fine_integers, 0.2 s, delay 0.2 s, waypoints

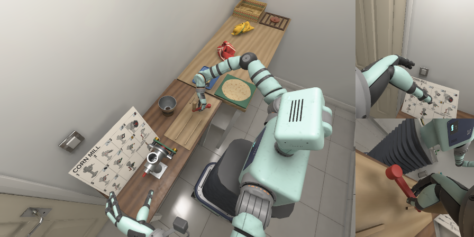R 449 -220 64, 9 28 -96, -77 62 10, 12, tips 13 28 103, 17 52 105, 3 52 104. L 370 418 515, 61 -61 -50, -77 -60 -22, 81, tips 13 10 103, 18 -89 104, 3 -89 105. Base. Camera 244 391 982, 27 -43 -86, -85 -53 0
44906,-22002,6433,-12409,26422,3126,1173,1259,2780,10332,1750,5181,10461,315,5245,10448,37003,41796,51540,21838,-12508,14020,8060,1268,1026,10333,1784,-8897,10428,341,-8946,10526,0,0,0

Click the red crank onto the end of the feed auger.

43868,-21470,6633,-15273,25051,2542,0,1625,5973,8637,1650,2825,9327,421,4189,9910,36963,41810,51545,21828,-12519,14016,8060,1267,1024,10334,1784,-8896,10429,341,-8945,10527,-8,4,3
